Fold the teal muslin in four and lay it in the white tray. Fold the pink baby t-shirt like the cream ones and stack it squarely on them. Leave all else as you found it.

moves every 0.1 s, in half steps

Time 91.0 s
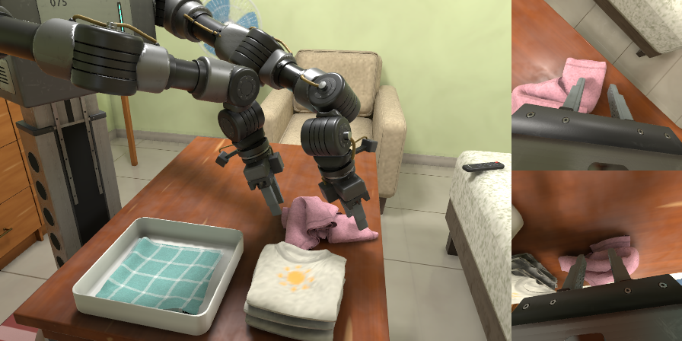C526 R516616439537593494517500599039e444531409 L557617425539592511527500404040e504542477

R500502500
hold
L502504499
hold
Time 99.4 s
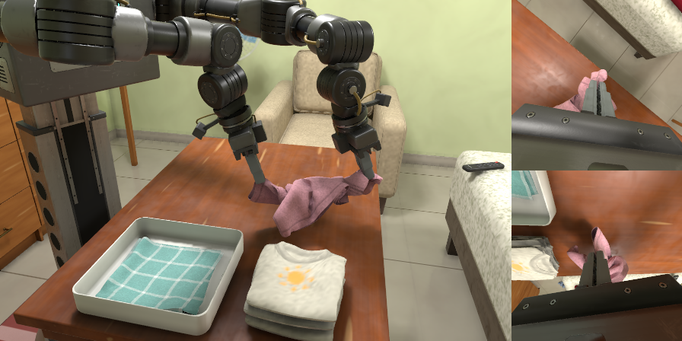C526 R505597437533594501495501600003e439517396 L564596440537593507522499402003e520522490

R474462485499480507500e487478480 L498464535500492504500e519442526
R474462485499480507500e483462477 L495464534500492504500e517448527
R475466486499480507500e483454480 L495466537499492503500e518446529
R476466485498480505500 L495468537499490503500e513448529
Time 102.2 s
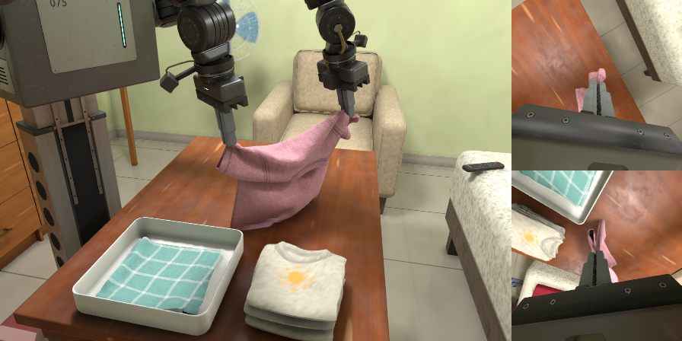C526 R491572426514599510446499584003e430493388 L557572469526595517554500416003e526489513

hold
hold
hold
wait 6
R500494500e498486501 L500494500e498486501
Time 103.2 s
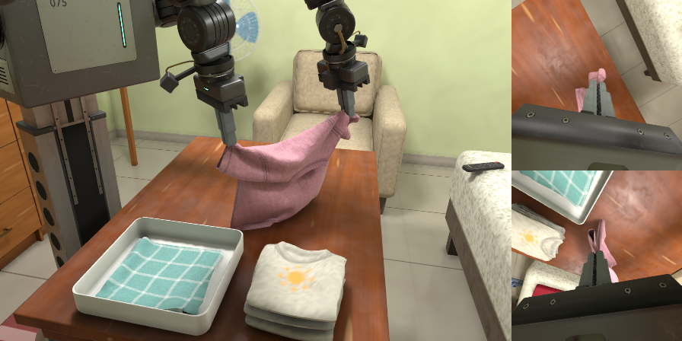C526 R491572426514599510446499584003e430493388 L557572469526595517554500416003e526489513

R500482500e498474501 L500482500e498474501
R498468501e498460501 L497468499e498460501
R498456501e498450501 L497456499e496450502
R498448501e496444502 L498446501e496444502
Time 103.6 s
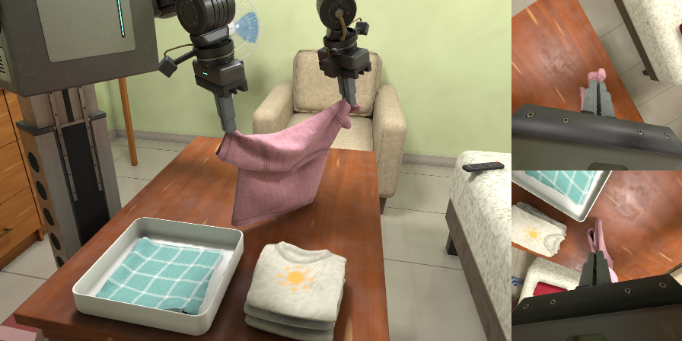C526 R491564426514599510446499584003e430486388 L557564469526595517554500416003e526483513

R500452500e496446502 L498452501e497448504
R500460500e498452501 L500460500e499452503
R500460500e498450501 L500462500e498452501
R500458500e498448501 L500458500e498450501
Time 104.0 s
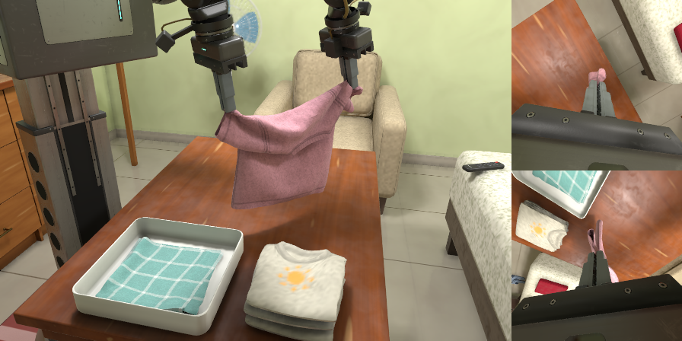C526 R491554426514599510446499584003e430477388 L557555469526595517554500416003e526473513

R500456500e498450501 L500456500e498450501
R500460500e498452501 L500460500e498452501
R500460500e498452501 L498462501e498452501
R500462500e498452501 L500464500e498454501
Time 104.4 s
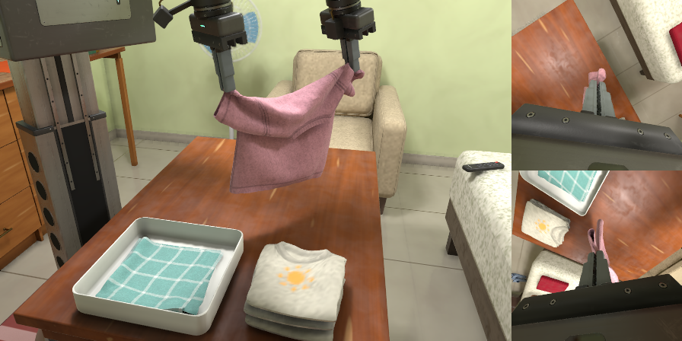C526 R491545426514599510446499584003e430467389 L557545469526595517554500416003e526464513

R500472500e499460498 L500472500e501460502
R498486501e500474500 L500486500e500472500
hold
hold
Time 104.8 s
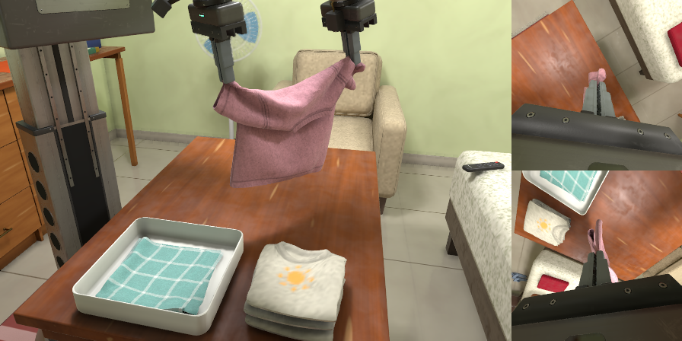C526 R490542427514599509446499584003e430463388 L557543469526595517554500416003e526459513

hold
hold
hold
L498500501
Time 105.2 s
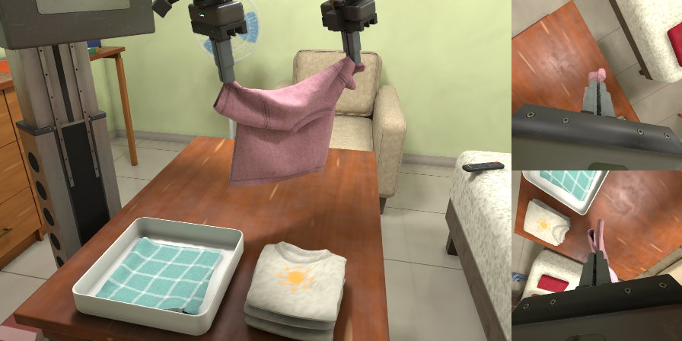C526 R491542427514599510446499584003e430463388 L557543469526595517554500416003e526459513

hold
hold
hold
R500502500
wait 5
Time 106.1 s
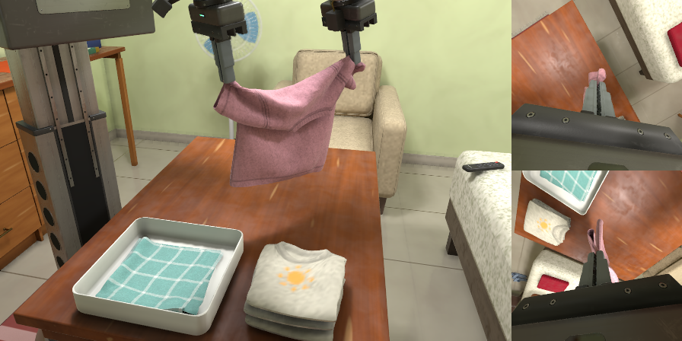C526 R491542426514599510446499584003e430463388 L557543469526595517554500416003e526459513

R488502499500498500500 L488502502501498502500e496486500
R477504499501496502500 L473502505e491474500
R465504498502496504500 L458502506502496504500e488470499
R456504498506494506500 L447504508504494507500e486470496
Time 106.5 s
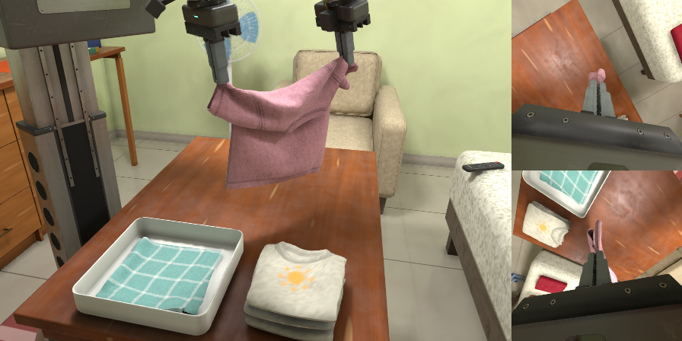C526 R487543426512599510445498583003e428463386 L552543470524595518555502417003e525456513

R449506498506492506500 L439504509505492509500e483464493
R444508498504492507500 L436506511505492509500e479458495
R443508499504494507500 L432506513503490510500e479460495
R444506500506494508500 L431504514503490510500
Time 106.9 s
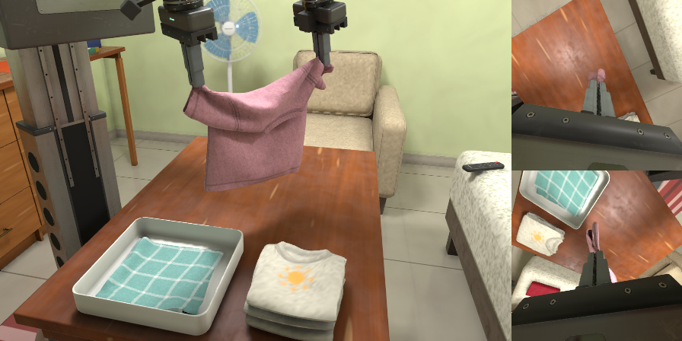C526 R475544426507599514441493580003e423464380 L539544472518596522560507420003e522449511

R445506500506492508500 L431504511505492509500
R444506498505492509500 L431506511505492509500
R443508499505492509500 L432508513505490509500
R443508499505492509500 L432508513505490509500
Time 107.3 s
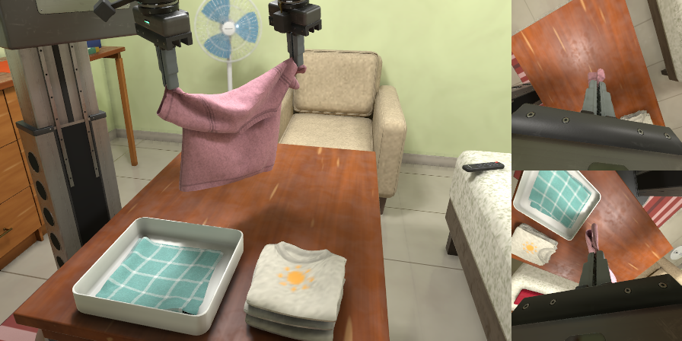C526 R465544426502598518438487577003e417465374 L526544474511596525563512424003e521449511

R444508500504492507500 L432506513505492509500e494488497
R444508500504492507500 L432506513503492510500e486476494
R444508500505492509500 L434506512503492510500e486478496
R445508500506492511500 L432508513504490512500
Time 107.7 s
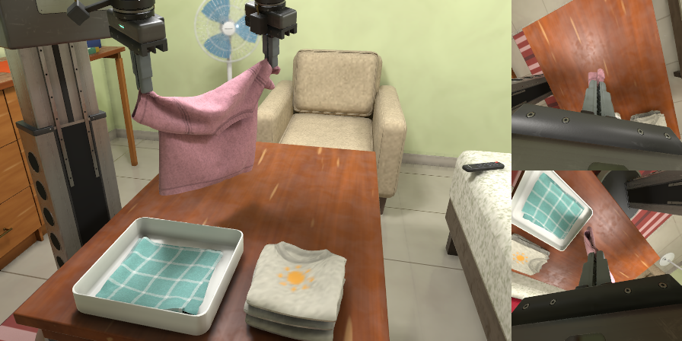C526 R452546426495598521434481572003e412467369 L510545477503596528567519429003e520447509

R448508500506492511500e475482486 L432510513504490512500
R446510501505492509500e476472493 L433510515504492512500
R446510501503492510500e479482491 L436510516504492512500
R445510502504492512500e483496489 L433510515504492512500
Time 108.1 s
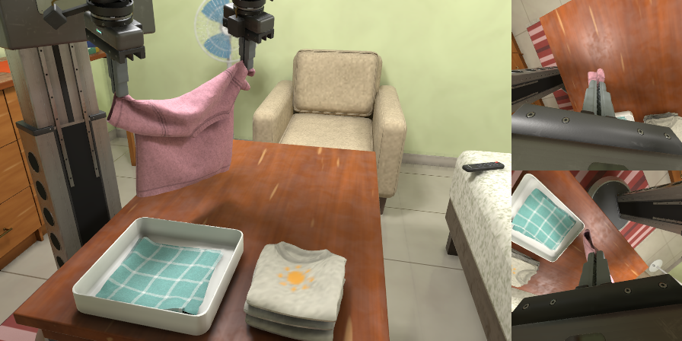C526 R440548426487596523431474568003e408465367 L496547480494595530570526433003e520449508

R446510501504494512500e483500489 L431510514504492512500
R448512500504494512500e483500489 L432510513502492512500e511522503
R446512501504492512500 L433512515502490512500
R447510503504492512500 L436512516503490514500
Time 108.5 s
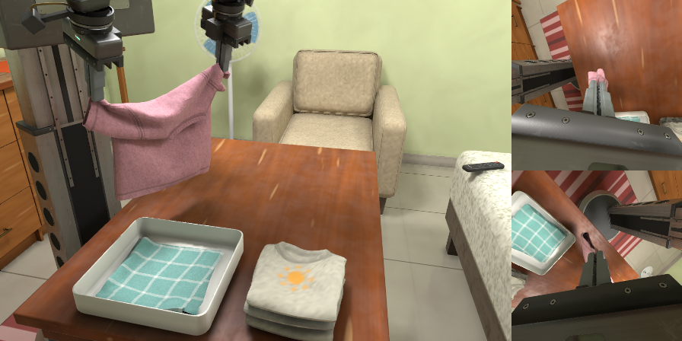C526 R429550426478594525430467564003e405466365 L482549483484594531572533438003e522454507

R452510503504492512500 L440510516504492512500
R456510503503494510500 L446508513503492510500
R464508501502496508500 L454508511502494508500
R473506501503496505500 L467506506502496508500
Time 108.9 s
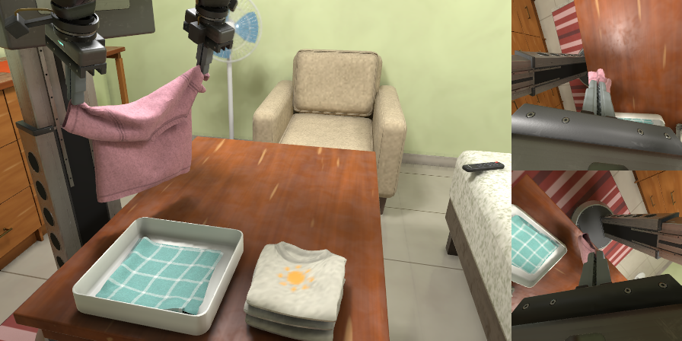C526 R420551426471592526430461560003e403468363 L470550486476592532572539443003e523459506

R485504501 L482506505
R496504502 L494504501
L500502500
hold
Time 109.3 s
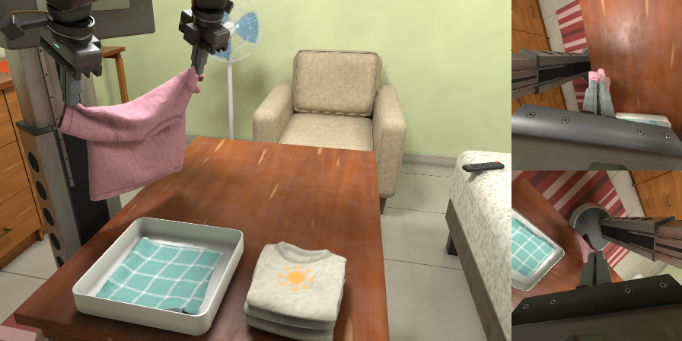C526 R418551427469591526430460559003e402469362 L468551487474591532572541444003e524460506

hold
hold
L499502503
hold
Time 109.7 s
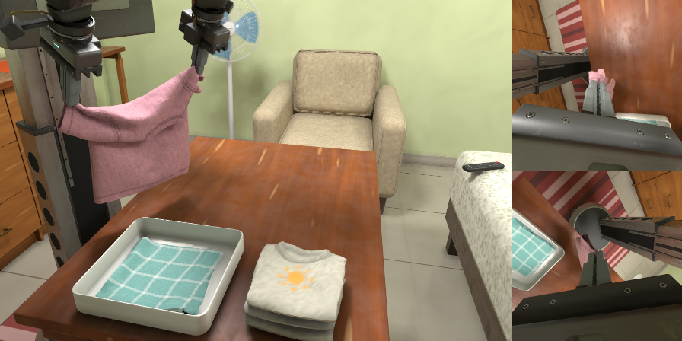C526 R418551426469591526430460559003e402469362 L468551487474591532572541444003e524460506

hold
hold
hold
B500500502
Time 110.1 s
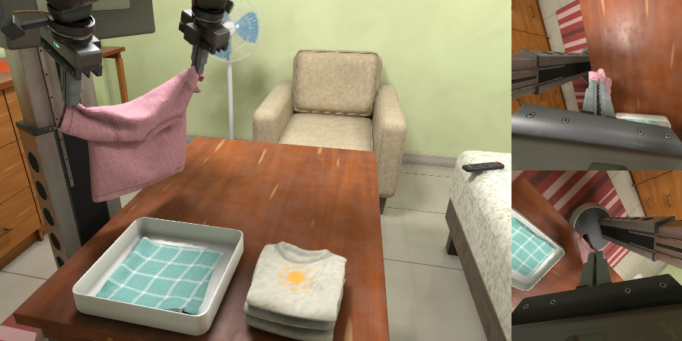C526 R418551427469592526430460559003e402469362 L468551487474591532572541444003e524460506

B500500512
B500500527
L502502504 B500500542
B500500554
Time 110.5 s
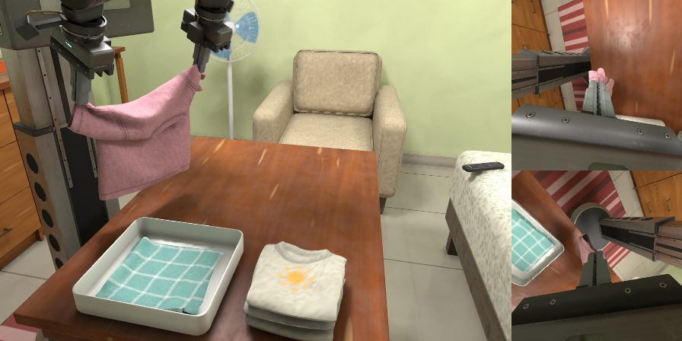C526 R423551429468592524426460554003e412469364 L469551492472591531576541449003e523460515

L503502505 B500500564
R502502504 B500500571
R501502502 L499502503500498500500 B500500573
L498502501 B500500571
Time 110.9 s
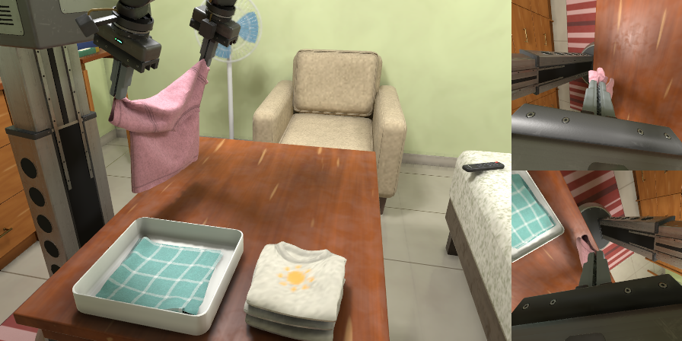C526 R436551437464591518418460540003e440469372 L470551508467591525583541463003e519460543

B500500568
B500500559
B500500548
B500500534
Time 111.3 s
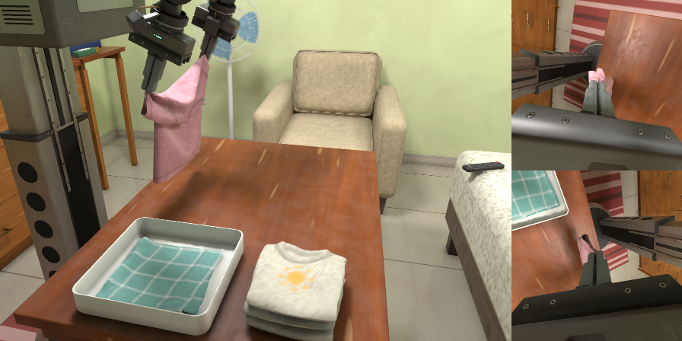C526 R449551449461591510411460522003e463469384 L468551525462591517589541481003e510460566

R498502496 B500500518
L500502496
R497502495500500500500
hold
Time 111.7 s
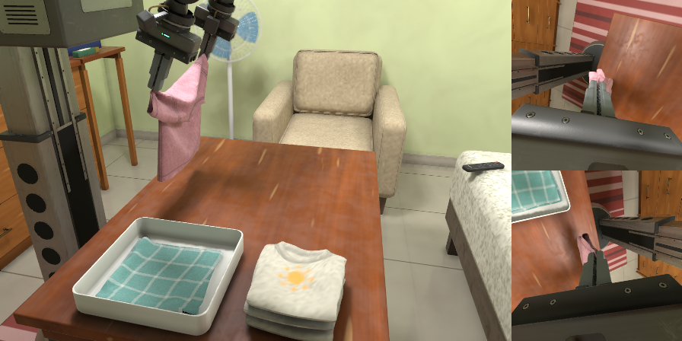C526 R451551450461591509411460519003e467469386 L467551527462591516590541484003e507460570

hold
hold
hold
hold
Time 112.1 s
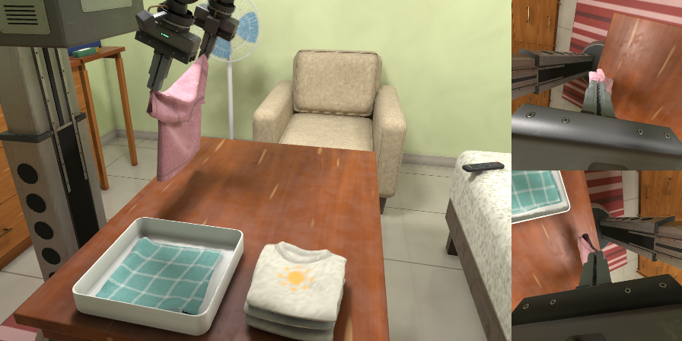C526 R451551450461591509411460520003e466469386 L467551527462591516590541484003e508460570

hold
R496510500 L497510499
R492518502 L494520501
R488526504 L490528503
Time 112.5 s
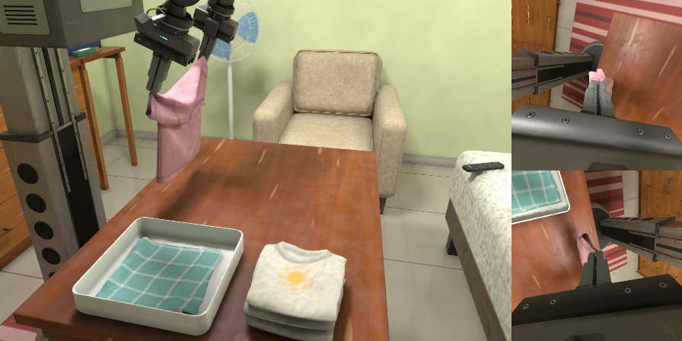C526 R450553450461592509411460520003e467470386 L466553527462591516590541484003e508462569

R488532504 L490534503
R490540503 L494542501
R495544503 L497546499
R504544500500502500500 L506544499499502498500
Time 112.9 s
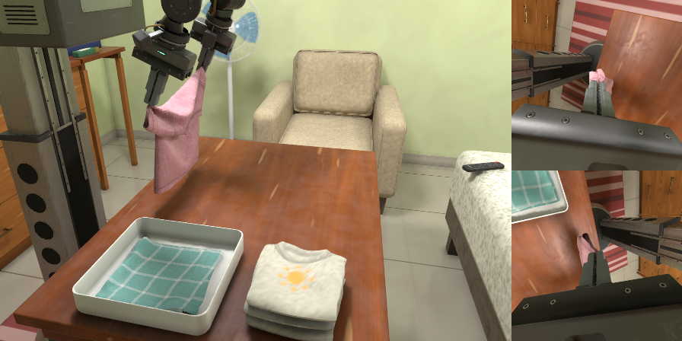C526 R448560451460591509411459520003e469477388 L465560527461591516590541484003e510469568

R514542497 L514542497
R522538495 L522540495
R528536494 L528536494502498499500
R534532491499502498500 L535532493501496497500
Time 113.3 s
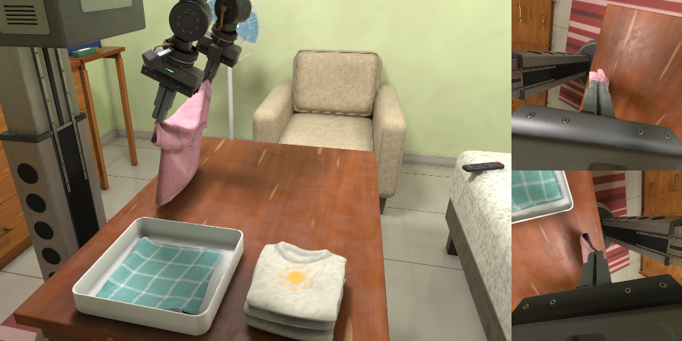C526 R452568450460591509411459520003e470483388 L469568527462591517590540483003e511475566

R536528492 L538528491501496497500
R536526492497502499500 L538526491501496497500e500498491
R536528492496502497500 L536528492
R538528491498504496500 L536528492501498497500
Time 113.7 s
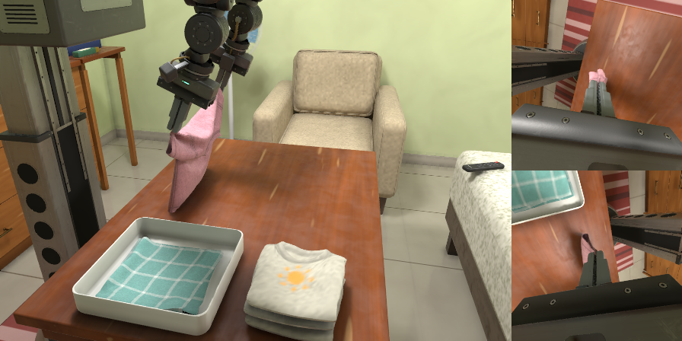C526 R459573449461592509411460522003e471486390 L476573525463591517591539486003e511477564

R536528492 L536528492500498496500
R536528490499502498500 L536528490500496496500
R534530491497502499500e507500514 L534530491
R535530493498502496500 L535530493501498497500
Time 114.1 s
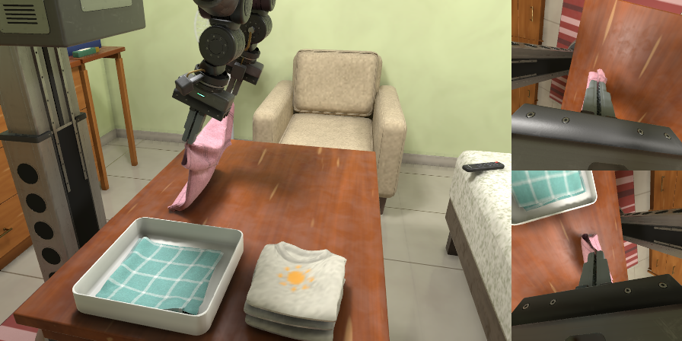C526 R468580446462592508411461525003e472488391 L485580523464592516592538488003e512481562

R535530493498502496500 L535530493501498497500
R536530492499504498500 L534530491501498497500
R536530492499504498500 L534530491501496497500
R535532493498502496500 L536530492500496496500
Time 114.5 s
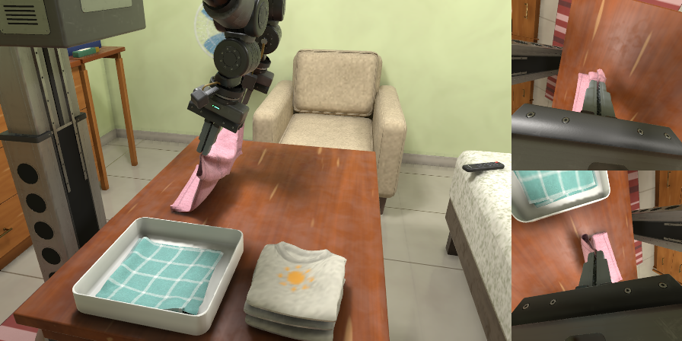C526 R475586445463593509411462527003e473491394 L492586521465592516593537490003e512485559

R534532491498502496500 L536530492
R536530492498504496500 L535530493501498497500
R536528492 L536530492501496497500
R536528492496504497500 L538530491500496496500
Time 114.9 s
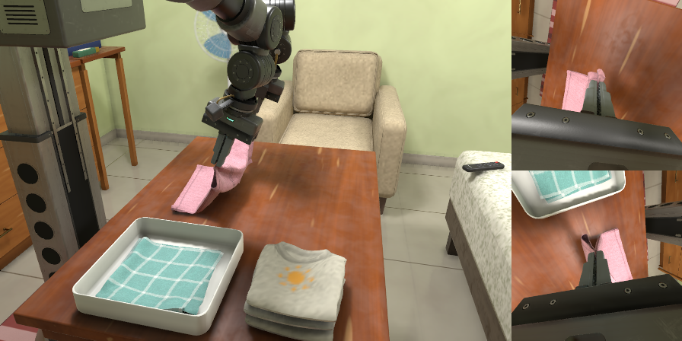C526 R483592443465593508411464529003e474495397 L500592520467593516593535492003e512489555

R536528492496504497500 L536530490500496496500
R536528492498504496500 L536528492502496495500e496522488
R536528492498504496500 L536528492502494495500
R536528492498504496500 L536528492
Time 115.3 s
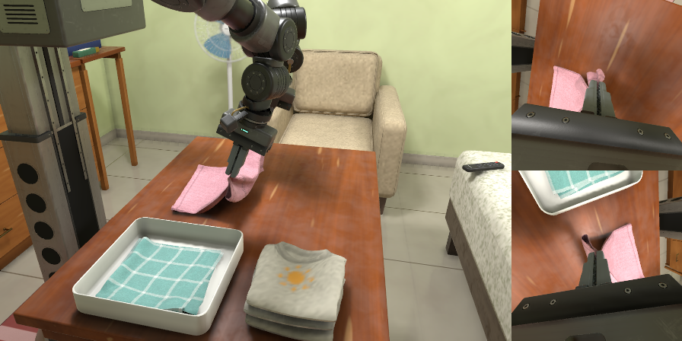C526 R491597441467594508412466533003e476498402 L508597518469594515595532495003e511494552

R536528492498504496500 L536528492500496496500
R534526491498504496500 L536524490502496495500
R530524493496504497500 L532522492502496495500
R526520493496504497500 L525518496e495514491
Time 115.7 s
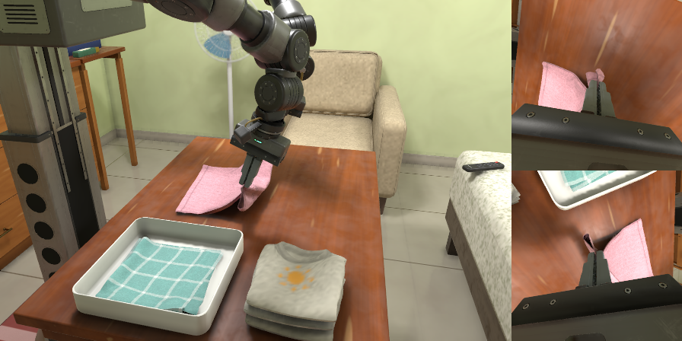C526 R498602440469595507412468536003e478502407 L515602516471594515595530498003e510499547

R519514497 L519514497499498498500e497514499
R511508499 L510510497499498498500
hold
hold
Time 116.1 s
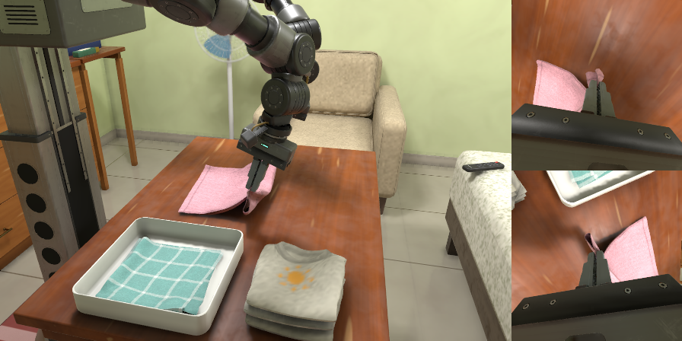C526 R501604439469595507412469537003e478503409 L518604516472595514596529499003e509502546

L500500500
hold
hold
hold
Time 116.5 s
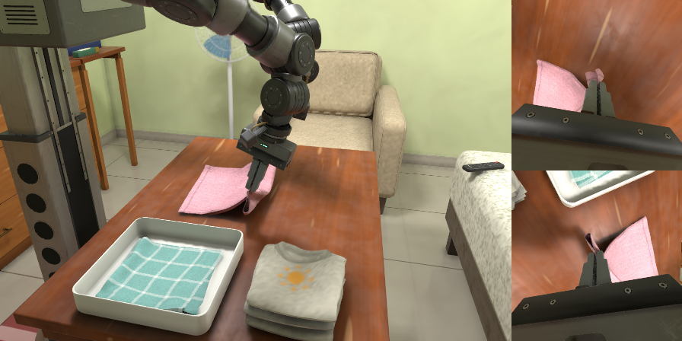C526 R500604439469595507412469537003e478503409 L518604516472595514596529499003e509502546

R500502500500504500500 L500504500500496500500
R502504499503508501500 L502504499499492503500
R502506499504510503500 L502504499496490505500
R504506500505512504500 L504506498495488507500
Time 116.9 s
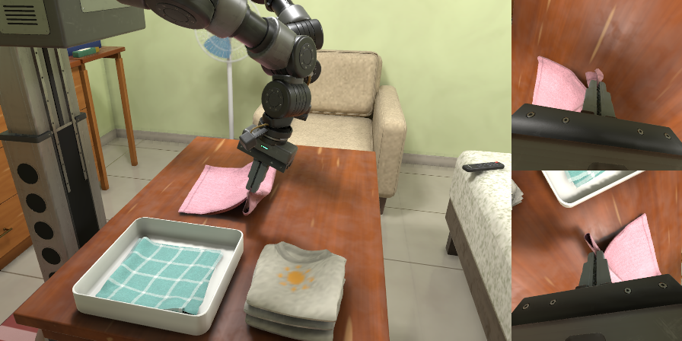C526 R501605439469594510415467541003e478504409 L518604515469594511595531503003e509502547

R504506500506514506500 L504508500495486507500
R506506499507516505500 L504508500495484507500
R505506497506516503500 L504506500495482507500
R504506498506516503500 L505506497495482507500
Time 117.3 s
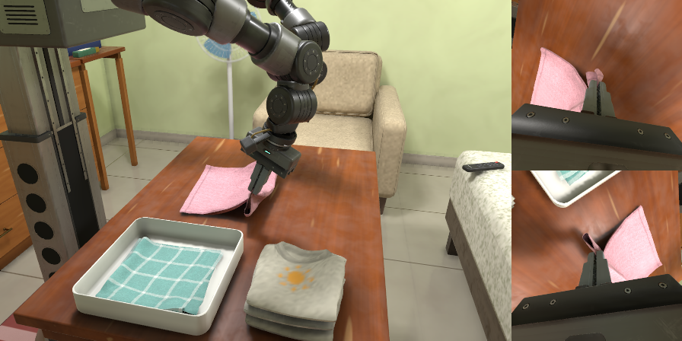C526 R502605439467593517421463548003e477506408 L519605515463593505593536512003e509505549

R504506500506516506500 L505506497495484507500
R504508500506516506500 L504508498493484508500
R504506500506516506500 L504508500492484506500
R504506500507516505500 L506506499492484506500
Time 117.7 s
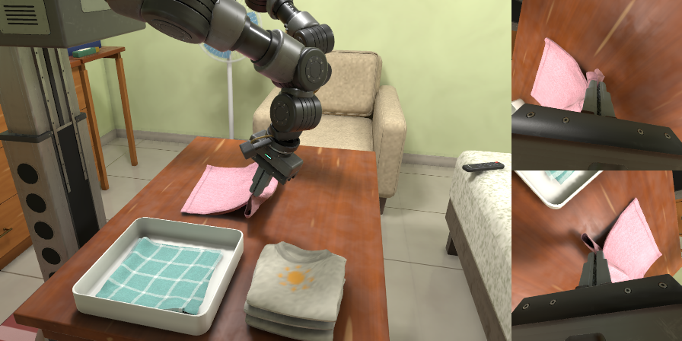C526 R503606439465590526429457556003e476509407 L520606515458591495588542522003e509508552

R506508499507516505500 L506506499495482507500
R505508497507516505500 L504508498495482507500
R506506499506516506500 L504508498495484507500
R504506500505516504500 L506506499493484508500
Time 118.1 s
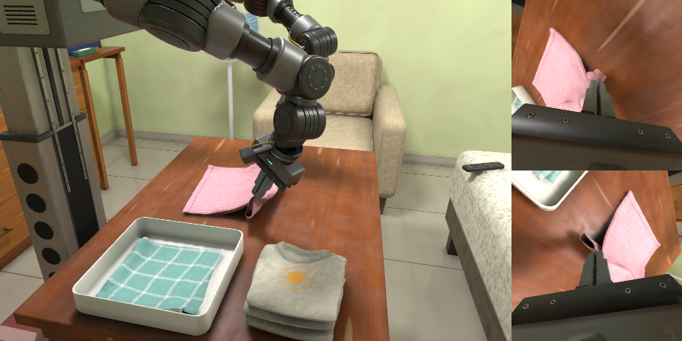C526 R504607439465587534438451562002e475512407 L521607515455588486583548530003e508511554

R504508500505516504500 L506506499495484507500
R504506498505514504500 L504506500495486507500
R504504498505512504500 L502506499496488505500
R502504499504508503500 L502504499497492504500
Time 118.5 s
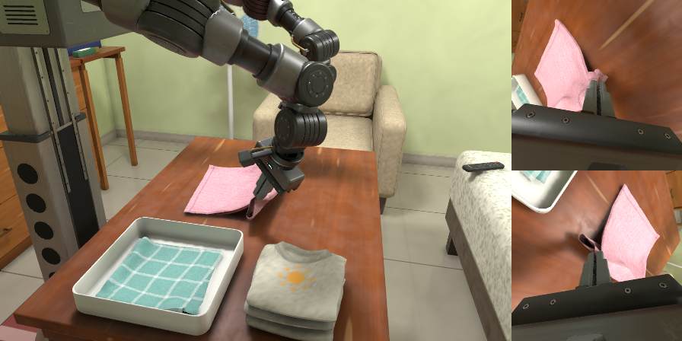C526 R504608438466585540446448566002e475514407 L522608515453585478577552536003e508514555

L502504499499496503500
hold
R502504499
L500502500
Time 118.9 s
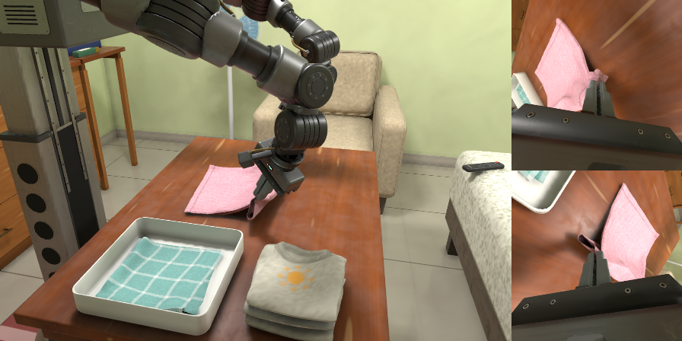C526 R505608438467585541446447566002e474515407 L522608514452585478576553537003e508514555

hold
hold
hold
hold
R502504499499498498500
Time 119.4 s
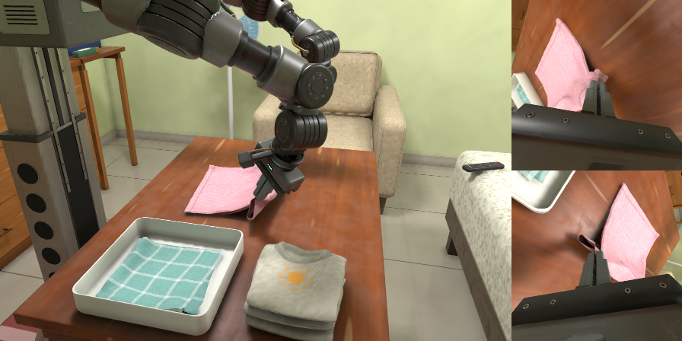C526 R505608438467585541446447566002e474515407 L522608514452585478576553537003e508514555

R504508500496494497500
R505512502495490496500
R507514501494488494500
R509516500494486492500
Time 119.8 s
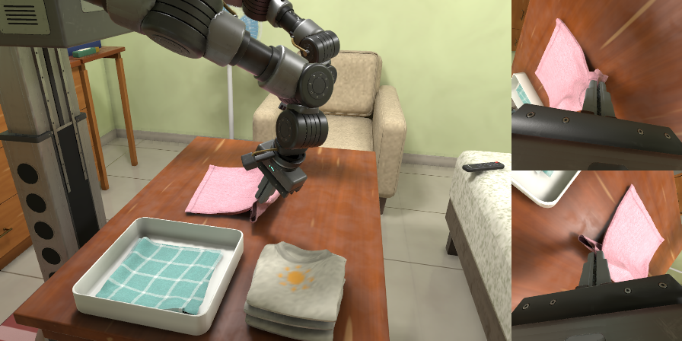C526 R506610438467587536440451564002e475515410 L522608515452585478576553537003e508514555

R509518500494484492500
R507520501492482493500
R509520500492484493500
R510520502493484490500
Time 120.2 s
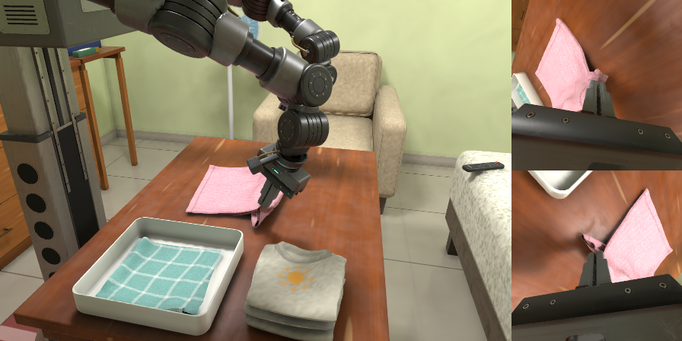C526 R507614438468591527429458557002e477516415 L522608515452585478576553537003e508514555

R510520502493482490500
R512520501493482490500
R512520501493484490500
R513522502494484489500
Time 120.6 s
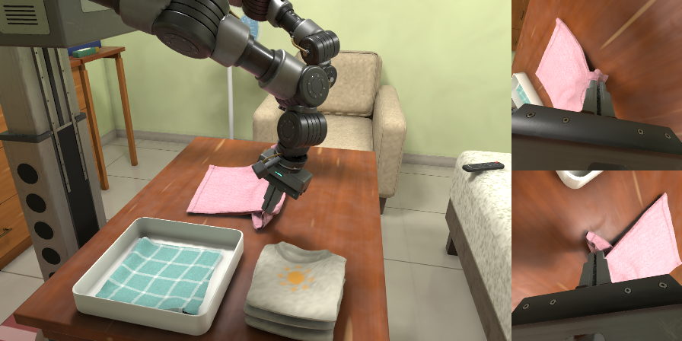C526 R510618439472594518420466550002e477517419 L522608514452585478576553537003e508514555

R513522502494484489500
R514522501493484488500
R514522501493484488500
R513522500494486489500
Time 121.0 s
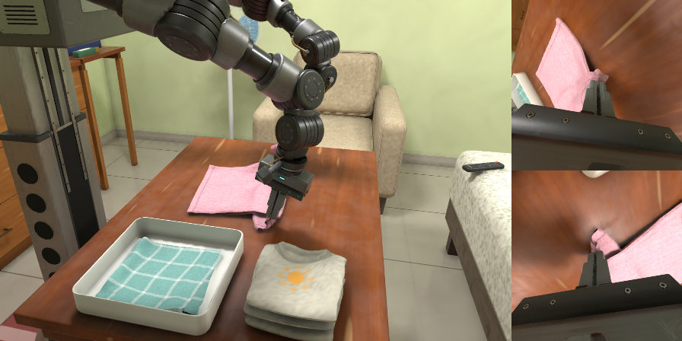C526 R512622439478597511412475541002e477518422 L522608514452585478576553537003e508514555

R512518501495488491500
R510516502495490491500
R507514501496492493500
hold
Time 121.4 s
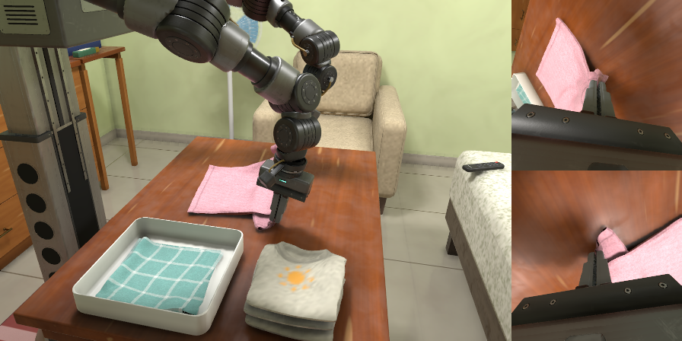C526 R514625439482598507409481536002e477519423 L522608515452585478576553537003e508514555

hold
hold
R501502502500498500518
R501502502500498500534
R503502501500498500500
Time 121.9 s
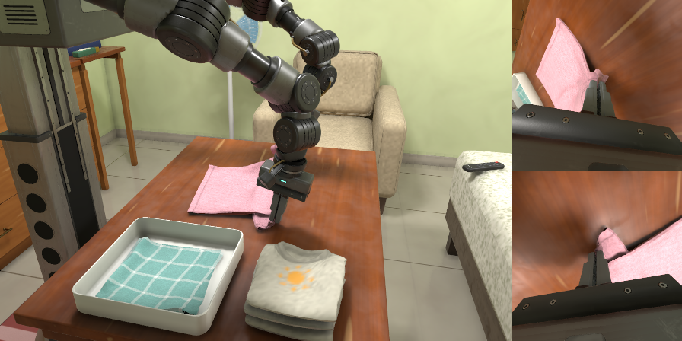C526 R514625439482598507408481535008e477519424 L522608514452585478576553537003e508514555

R502502499
hold
hold
hold
R500500500500500500504
